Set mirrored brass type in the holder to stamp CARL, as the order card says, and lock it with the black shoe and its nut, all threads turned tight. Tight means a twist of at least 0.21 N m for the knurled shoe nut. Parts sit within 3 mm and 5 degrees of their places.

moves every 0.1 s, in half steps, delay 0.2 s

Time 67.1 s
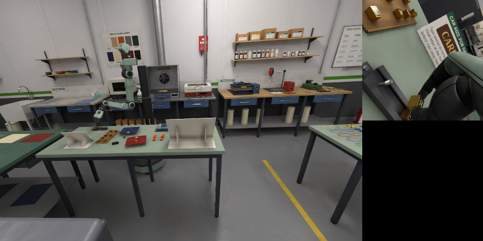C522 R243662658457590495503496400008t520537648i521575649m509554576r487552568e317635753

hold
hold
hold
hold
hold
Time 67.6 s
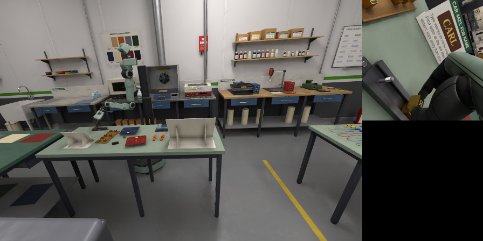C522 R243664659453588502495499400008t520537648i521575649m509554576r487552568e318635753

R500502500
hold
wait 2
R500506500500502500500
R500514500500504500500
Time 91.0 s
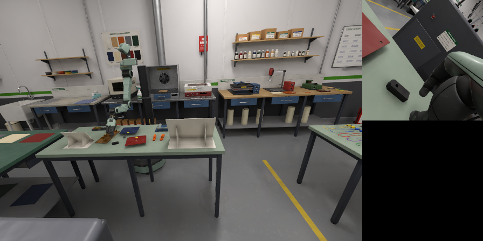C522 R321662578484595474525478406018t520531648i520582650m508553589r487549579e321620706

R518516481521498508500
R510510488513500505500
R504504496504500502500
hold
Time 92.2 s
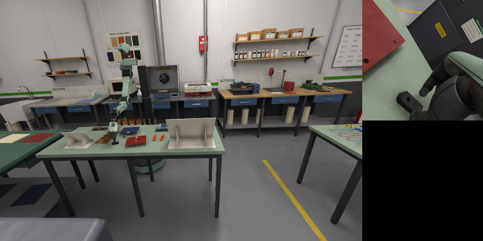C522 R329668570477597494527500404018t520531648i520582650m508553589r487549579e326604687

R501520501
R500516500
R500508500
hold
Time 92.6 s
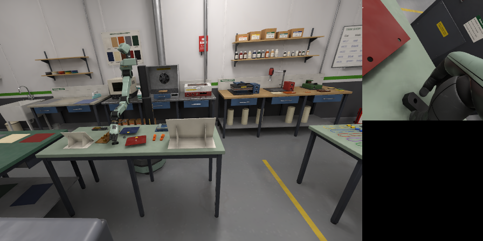C522 R330673569477597494527500404018t520531648i520582650m508553589r487549579e327602685

hold
Rt499502500i500497500
Rt499504500i500495500
hold
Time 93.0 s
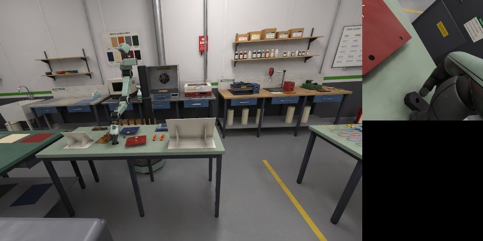C522 R330674569477597494527500404018t520531648i520582650m508553589r487549579e327602685

Rt500503500i500495500
Rt500503500i500495500
Rt500503500
Rt500500501i500500499
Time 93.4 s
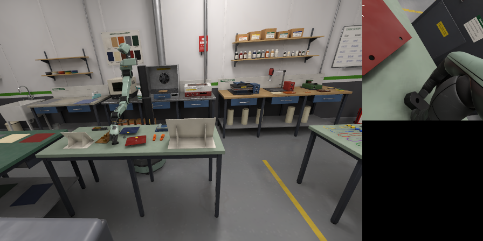C522 R330674569477597494527500404011t519535648i521577650m508553589r487549579e327602685

Rt501505499i501493498m500500499
Rt501512497i502486496m500500496r500500496
Rt502517495i503482495
R500490500m500500496
R500476500t502518495i503483495m500500496r500500497
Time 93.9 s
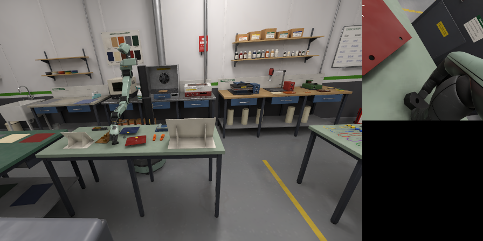C522 R330674569477597494527500404008t519536649i521575650m508553588r487549578e327602685

R499460501497500500500m500500496r500500497
R497450506494502497500m500500496r500500497
R491456514487502493500m500500496r500501497
R481468523479500489500
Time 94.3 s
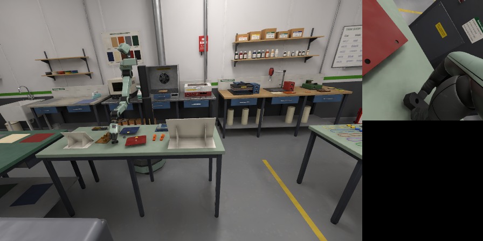C522 R330670569477597493527499404008t519536649i522574650m508553583r487549574e327603686

R474478533476500489500t502518494m500500497r500501497
R465480544472502488500m500501497r500501497
R456484555469502488500
R449486565469502488500
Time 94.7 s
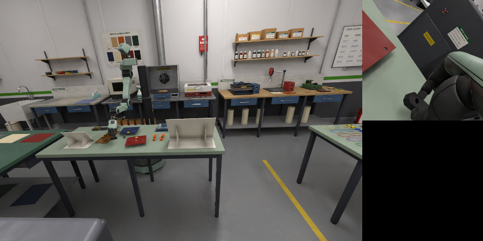C522 R327662573483596479526484405008t519537649i522574650m508553578r487550570e324614698

R440484576471504489500m500500499r500501499
R431488587473506492500
R427492591479506495500
R425494593485506495500
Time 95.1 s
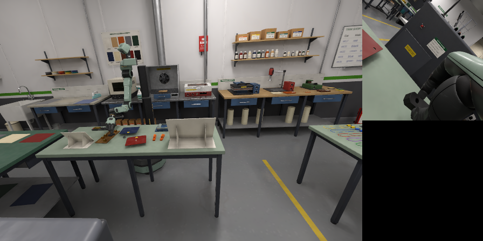C522 R316658586491590458522460411008t520537648i522574650m508554576r487551568e319627721

R424496591490508498500
R424498591497510503500
R425498590504510504500
R425500590508510506500
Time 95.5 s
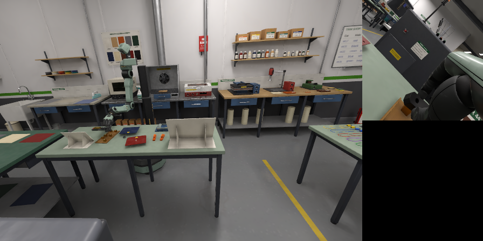C522 R300656606492584447516448416008t519537648i522574650m508554576r487551567e319634744

R427502588514510506500
R428504584518512508500
R431506579522512506500
R437508573524512505500
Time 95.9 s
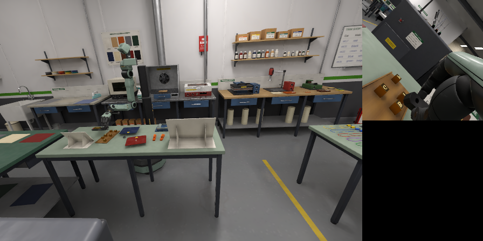C522 R284655626485586452512453413008t519537648i522574650m508554576r487551567e322635756

R441508566525512506500
R446510559527510505500
R452510551527510502500
R459510544527510502500
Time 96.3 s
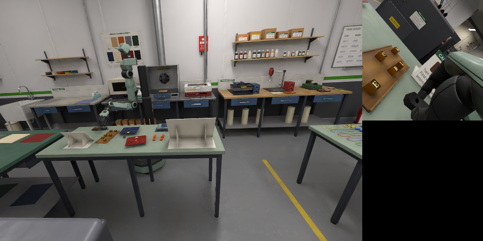C522 R270657643478592468506468405008t519537648i522574650m508554576r487551567e323635759

R465512536525508501500
R471514530524508499500
R477514522524508499500t503517495
R485514514521506499500
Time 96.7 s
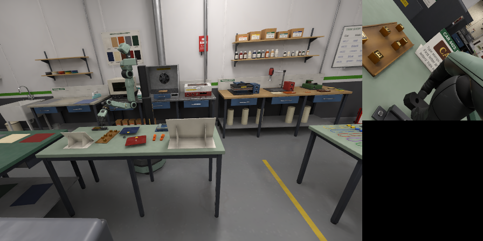C522 R261659654476596486500486401008t519537648i522574650m508554576r487551567e320635756

R491510505511504500500
hold
hold
hold
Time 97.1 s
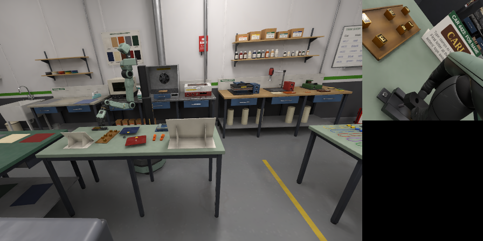C522 R257663658476597501495499400008t520537648i522574650m508554576r487551567e317635752

R501502501496500501500
R499508501491500503500
R499512501
R501514501
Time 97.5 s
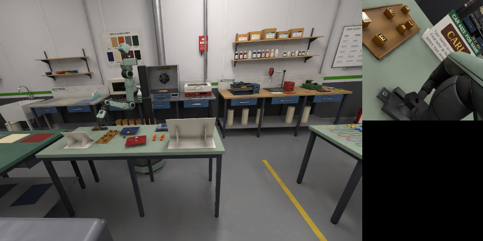C522 R257663658475597500495498400008t520537648i522574650m508554576r487551567e318635753

R501514501
R500514500
R500514500
R500514500
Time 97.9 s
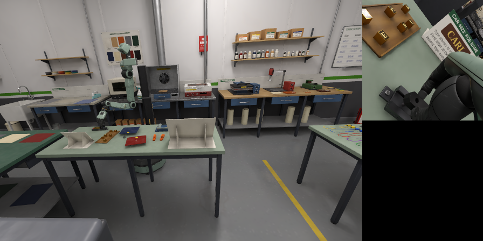C522 R257666658475597497495496400008t520537648i522574650m508554576r487551567e320635755

R500512500
R501510501
R501506501
hold
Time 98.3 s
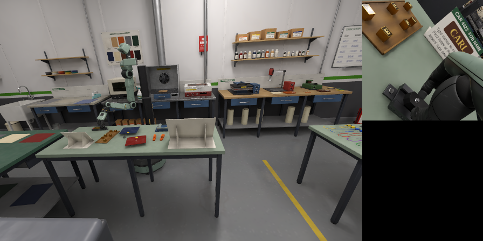C522 R257669658475597497495496400008t520537648i522574650m508554576r487551567e320635756

hold
hold
R500500500t501509498i501491498
Rt499500500i500499500
Rt500499500i500501500
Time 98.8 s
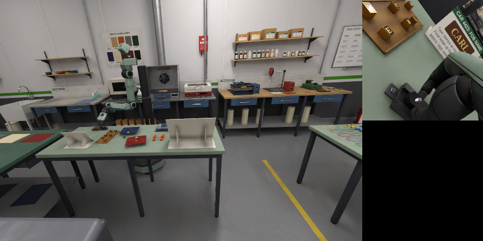C522 R257670658475597497495496400008t520537648i522574650m508554576r487551567e320635756

hold
Rt501499500
Ri500501500
Rt500495500i499505500m500500501r500500501
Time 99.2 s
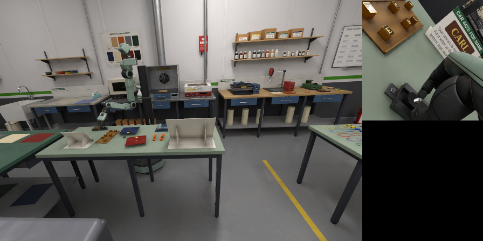C522 R257670658475597497495496400010t520536648i521576651m508554576r487551567e320635756

Rt500491500i499509499m500500502r500498506
Rt499491500m500499508r500497508
Rt500496500i499504500m500500507r500497508
Rt499500500m500500507r500499506
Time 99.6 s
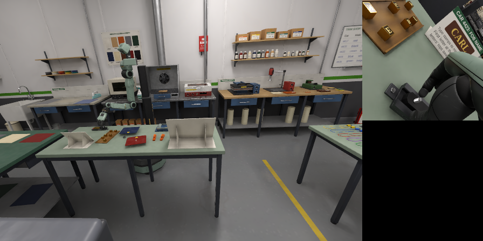C522 R257670658475597497495496400020t520529649i521582650m508554577r487550571e320635756

Rt500502500m500500503r500500504
R500490500t500501500m500500503
R500474500m500500503
R503464497494502500500r500500501
